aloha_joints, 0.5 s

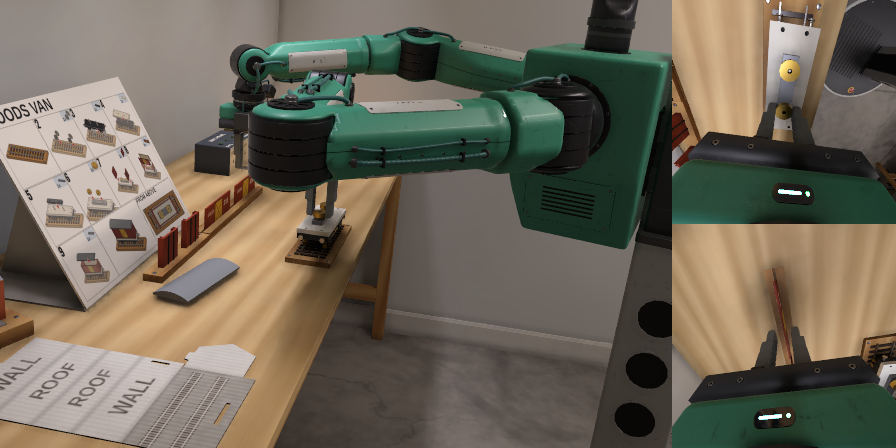R joints 96 -5 -104 47 -76 84 123, 720 73 87, 0 0 -100, -96 -29 0, 21. L joints 85 55 -85 127 89 -92 -6, 454 224 78, -1 0 -100, -97 -22 1, 24. Torso joints 592. Base. Camera -123 1309 463, 42 -85 -32, -88 -47 8
[1.492, 0.963, -1.489, 2.213, 1.547, -1.611, -0.099, 0.22, 1.681, -0.079, -1.808, 0.825, -1.326, 1.468, 2.153, 0.19, 0.592, 0.000, 0.000, 0.000]

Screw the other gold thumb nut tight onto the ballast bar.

[1.496, 0.961, -1.495, 2.211, 1.546, -1.611, -0.851, 0.17, 1.681, -0.079, -1.808, 0.826, -1.326, 1.467, 2.153, 0.19, 0.593, 0.000, 0.000, 0.000]
